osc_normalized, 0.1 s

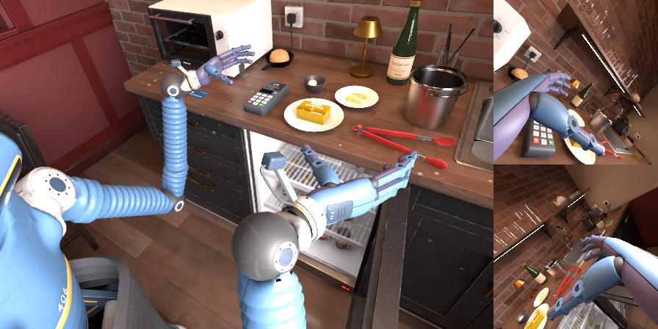R 763 -27 1176, 42 90 -13, 91 -42 1, 116, tips 15 -27 139, 25 143 127, 5 133 141, -11 112 137. L 666 536 1094, 79 -61 6, -59 -78 -21, 116, tips 15 27 139, 25 -143 127, 5 -133 141, -11 -112 137. Camera 551 -397 1533, 8 73 -67, 98 -19 -9

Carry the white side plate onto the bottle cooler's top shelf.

[0.049, 0.133, -0.056, -0.051, 0.017, 0.066, -1.00, 0.000, 0.000, 0.000, 0.000, 0.000, 0.000, 0.000, 0.000, 0.000, 0.000, 0.000, 0.000, 0.015, -0.088, -0.064, 0.069, -0.030, 0.054, -1.00, 0.000, 0.000, 0.000, 0.000, 0.000, 0.000, 0.000, 0.000, 0.000, 0.000, 0.000, 0.000]
